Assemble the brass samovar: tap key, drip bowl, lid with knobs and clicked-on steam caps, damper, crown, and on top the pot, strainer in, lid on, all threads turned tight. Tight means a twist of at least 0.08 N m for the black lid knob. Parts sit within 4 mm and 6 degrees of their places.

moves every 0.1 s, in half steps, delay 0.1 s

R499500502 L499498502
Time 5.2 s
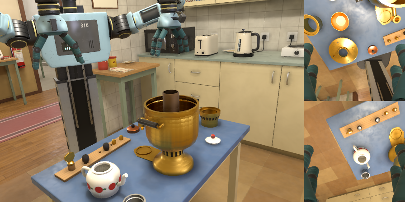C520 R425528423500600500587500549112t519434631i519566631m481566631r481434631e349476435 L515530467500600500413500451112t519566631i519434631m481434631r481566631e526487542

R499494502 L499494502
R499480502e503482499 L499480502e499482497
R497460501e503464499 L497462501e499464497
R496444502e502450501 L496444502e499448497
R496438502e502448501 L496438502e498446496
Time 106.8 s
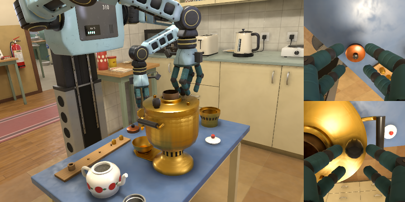C520 R525557428500600500568500574031t519476631i519524631m481522631r481478630e454476415 L483589491500600500518500402028t519522631i519478631m481478631r481522631e541503529

R503498518500380500500m500501500
R502498520500374500500
R496500521500372500500
R494500520501372498500
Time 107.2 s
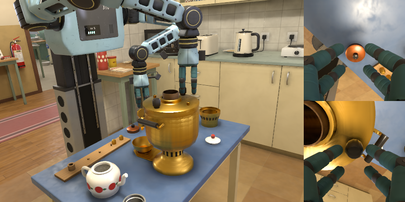C520 R526557431500600500508500600031t519476631i519524631m481523631r481476630e455479415 L483589491500600500518500402028t519522631i519478631m481478631r481522631e541503529

R490500520501372498500
R486498517501372498500
R483496515500370500500
R481498511500370500500
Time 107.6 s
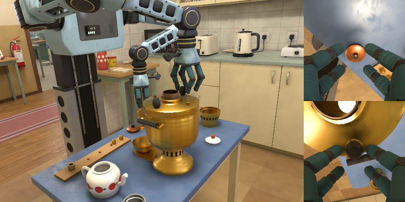C520 R525557435500600500437500578031t519476631i519524631m481523631r481476630e454480414 L483589491500600500518500402028t519522631i519478631m481478631r481522631e541503529

R479498508500370500500
R476500504500372500500e488498485
R476498501500372500500e486498484
R476498497500372500500
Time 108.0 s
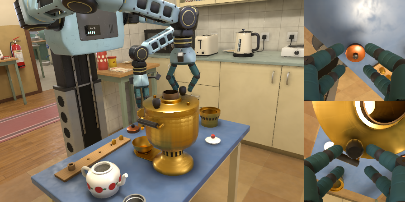C520 R522557436500600500401500511031t519476631i519524631m481524631r481476630e453481411 L483589491500600500518500402028t519522631i519478631m481478631r481522631e541503529

R478498493500370500500
R480500490500372500500
R483500489500380500500
R486500489500398500500
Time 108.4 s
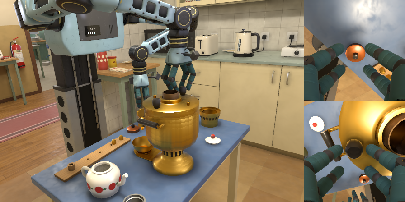C520 R519557435500600500421500439031t519476631i519524631m481524631r481476630e450482408 L483589491500600500518500402028t519522631i519478631m481478631r481522631e541503529

R490498489500426500500
R494498494500458500500
hold
hold
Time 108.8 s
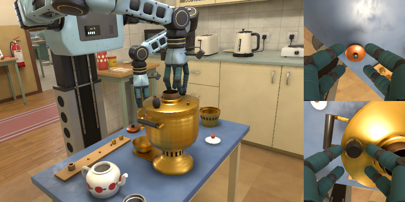C520 R517557433500600500459500409031t519476631i519524631m481524631r481476630e448483406 L483589491500600500518500402028t519522631i519478631m481478631r481522631e541503529

hold
hold
Rt500504500i500494499m500496500r500504500
hold
Rt500504501i500495500m500496501r500504501
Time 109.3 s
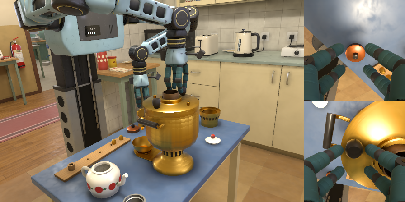C520 R517557433500600500461500408027t519478631i519521631m481522631r481478630e448483406 L483589491500600500518500402028t519522631i519478631m481478631r481522631e541503529

Rt500504500i500496500m500496500r500504500
Rt500504500i500501500m500495500r500504500
Rt500503499i500497499m500497499r500502499
R497500501t500507497i500489496m500491496r500509497
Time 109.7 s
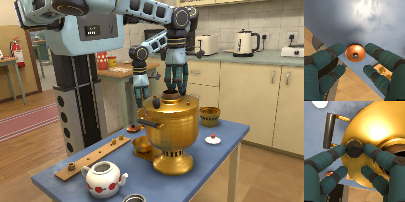C520 R517557433500600500461500408022t519481631i519520631m481517631r481482631e448483406 L483589491500600500518500402028t519522631i519478631m481478631r481522631e541503529

Rt500511496i500481493m500485494r500515494
R499500502500516500500t500512495i500479491m500484493r500516493
R500498507500544500500t500513495i500479492r500512495
R504498509502576501500m500493497r500507497
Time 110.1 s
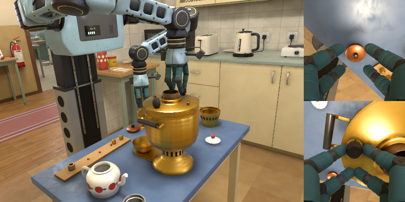C520 R517557433500600500457500410019t518483631i519518631m481506626r481493626e448483406 L483589491500600500518500402028t519522631i519478631m481478631r481522631e541503529

R509498513500602500500
R511498512500618500500e514490519
R514498511500626500500e517488522
R515498507500630500500
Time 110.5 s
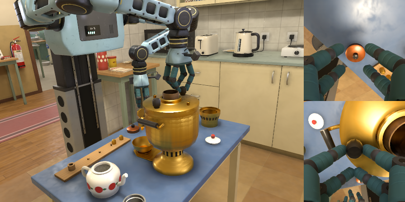C520 R519557435500600500413500450019t518483631i519518631m481506627r481493626e450482408 L483589491500600500518500402028t519522631i519478631m481478631r481522631e541503529

R517498504500630500500
R517500499498630499500
R517500496498630499500
R514498493498630499500
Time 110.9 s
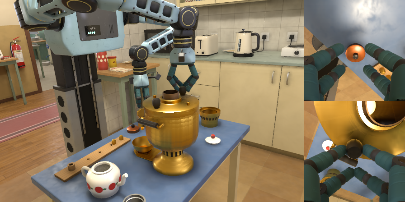C520 R523557436500600500403500525019t518483631i519518631m481505627r481493627e453481412 L483589491500600500518500402028t519522631i519478631m481478631r481522631e541503529

R512498489500628500500
R510498485500628500500
R506498483500630500500
R505498482500630500500
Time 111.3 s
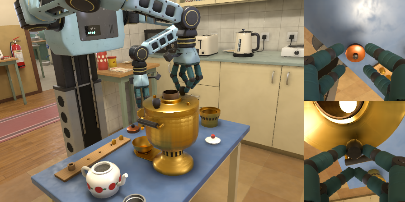C520 R525557434500600501448499585019t518482631i519517631m481505627r481493627e454480414 L483589491500600500518500402028t519522631i519478631m481478631r481522631e541503529

R500500481498630499500
R496500481498628499500
R493498481500628500500e500484504
R490498482500620500500
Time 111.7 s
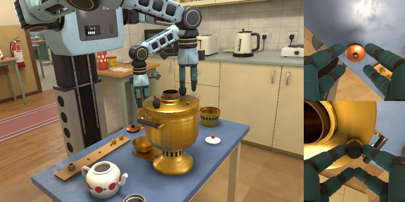C520 R526557431500600500522500598019t518482631i519517631m481505627r481493627e455479415 L483589491500600500518500402028t519522631i519478631m481478631r481522631e541503529

R490498486500604500500
R489498491500574500500
R493498496500542500500
hold
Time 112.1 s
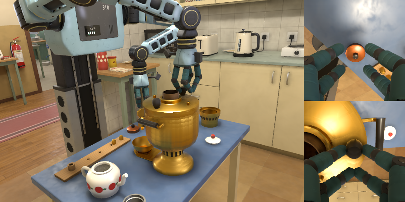C520 R525557428500600500571499570019t518483631i519517631m481505627r481493627e454476415 L483589491500600500518500402028t519522631i519478631m481478631r481522631e541503529

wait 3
Rt500507498i500489497m500497499r500503499
Rt499500500i500501500m500501500r500501500
Rt500498500i500502500m500502500r500498500
R497500501t500496500i500504500m500504500r500496500
Rt501495500i500505500m500510502r500491502
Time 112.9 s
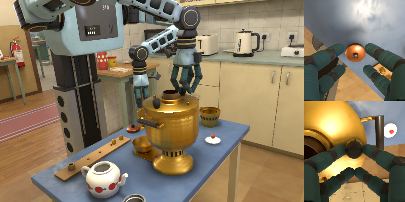C520 R525557428500600500574500567022t518481631i519519631m481507627r481493627e454475415 L483589491500600500518500402028t519522631i519478631m481478631r481522631e541503529

Rt500495500i500504500m500512503r500489503
Rt500498500i500502500m500511503r500489503
Rm500508502r500492502
R499498502500484500500m500505501r500494501
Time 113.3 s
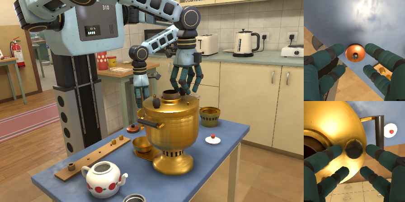C520 R525557428500600500574500567032t518476631i519524631m481518629r481482629e454475415 L483589491500600500518500402028t519522631i519478631m481478631r481522631e541503529

R501498506500456500500m500504501
R502498511500424500500r500498501
R505500515500398500500
R503500518500382500500
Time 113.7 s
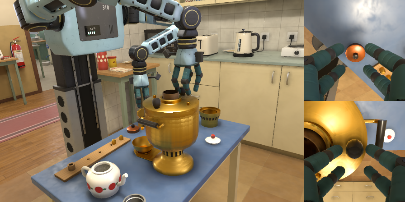C520 R525557429500600500558500581031t518476631i519524631m481523631r481477630e454476415 L483589491500600500518500402028t519522631i519478631m481478631r481522631e541503529

R502498520500374500500
R497498519501372498500
R494498520501372498500
R490500520501372498500
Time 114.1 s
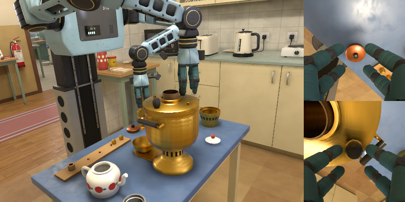C520 R526557432500600500490500599031t518476631i519524631m481524631r481477631e455479415 L483589491500600500518500402028t519522631i519478631m481478631r481522631e541503529

R486500517500370500500
R483500515500370500500
R481500511500370500500
R480500509501372498500e490500486
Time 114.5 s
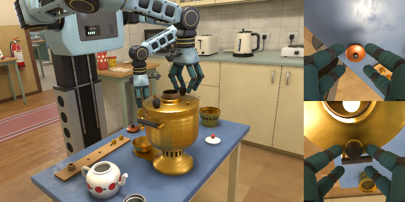C520 R524557435500600500423499564031t518476631i519524631m481524631r481477631e454481413 L483589491500600500518500402028t519522631i519478631m481478631r481522631e541503529

R478500505501372498500
R476498501501372498500
R476498497500370500500
R478498493500370500500
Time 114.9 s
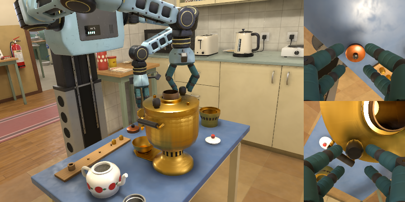C520 R521557436500600500400500493031t518476631i519524631m481524631r481477631e452481410 L483589491500600500518500402028t519522631i519478631m481478631r481522631e541503529

R480500490500372500500
R483500489500382500500
R486500489500398500500
R489498491500426500500
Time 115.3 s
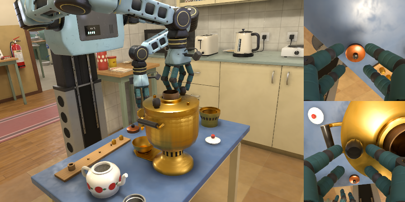C520 R518557435500600500433500426031t518476631i519524631m481524631r481477631e449482407 L483589491500600500518500402028t519522631i519478631m481478631r481522631e541503529

R494498494500458500500
hold
hold
hold
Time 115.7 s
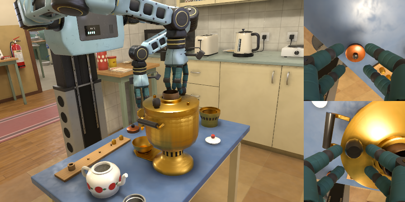C520 R517557433500600500461500408031t518476631i519524631m481524631r481477631e448483406 L483589491500600500518500402028t519522631i519478631m481478631r481522631e541503529

hold
Rt500505500i500495500m500495500r500505500
hold
Rt500505500i500495500r500505500
Rt500505500i500495500m500495500r500505500
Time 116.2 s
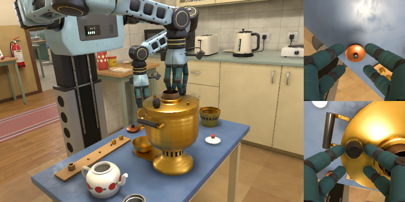C520 R517557433500600500461500408025t518479631i519521631m481521631r481480631e448483406 L483589491500600500518500402028t519522631i519478631m481478631r481522631e541503529

Rt500503499i500495498m500496499r500505498
Rt500507497i500488495m500489496r500511496
Rt500511495i500481492m500484493r500516493
Rt500512495i500481492
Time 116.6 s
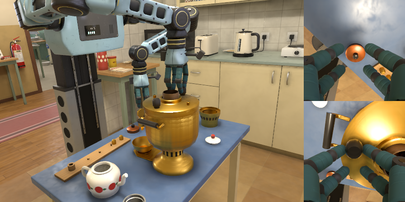C520 R517557433500600500461500408020t518481631i519518631m481515630r481486630e448483406 L483589491500600500518500402028t519522631i519478631m481478631r481522631e541503529

R498498503501514498500t500513496i500480493m500490496r500510496
R500498507501542498500i500480492
R504498509500576500500
R509498513500604500500e514488519
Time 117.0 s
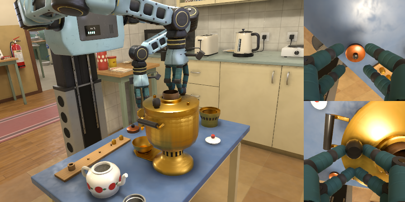C520 R517557434500600500453500412019t518482630i519517631m481506627r481494627e448483406 L483589491500600500518500402028t519522631i519478631m481478631r481522631e541503529

R511498512500620500500e516490520
R514498511500626500500e518494521
R516498508500628500500e518498521
R517498504500628500500e518498521
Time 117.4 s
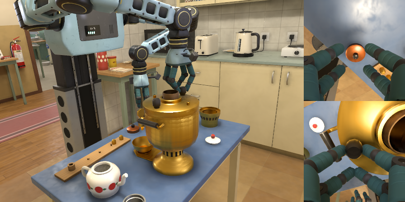C520 R520557436500600500409500459019t518482631i519517631m481506627r481494627e451482409 L483589491500600500518500402028t519522631i519478631m481478631r481522631e541503529

R517498499498628499500e515494521
R518498495500630500500
R517498492500630500500
R515498488500630500500
